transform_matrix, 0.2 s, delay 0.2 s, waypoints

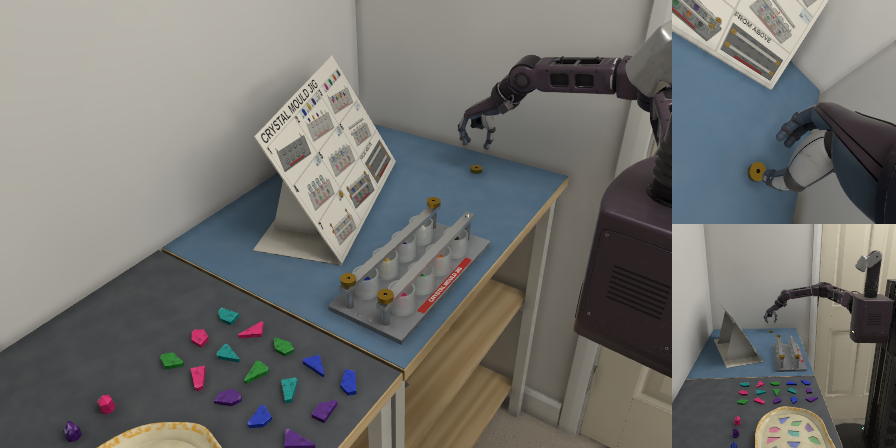R 565 -412 86, 0 0 -100, 100 8 0, 37, tips 13 15 105, 20 64 105, 5 64 105, -9 34 55, -18 33 50. Base. Camera -94 720 759, 58 -58 -57, -73 -68 -6
matrix: -0.076 0.997 -0.002 0.565 0.997 0.076 0.002 -0.412 0.002 -0.002 -1.000 0.086; gripper: 0.037; thumb: 0.013 0.015 0.105; index: 0.020 0.064 0.105; middle: 0.005 0.064 0.105; ring: -0.009 0.034 0.055; little: -0.018 0.033 0.050
base: 0.000 0.000 0.000

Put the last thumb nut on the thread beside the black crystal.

matrix: -0.086 0.996 0.001 0.569 0.996 0.086 -0.006 -0.425 -0.006 0.001 -1.000 0.060; ring: -0.009 0.034 0.056; little: -0.018 0.033 0.049
base: 0.000 0.000 -0.001
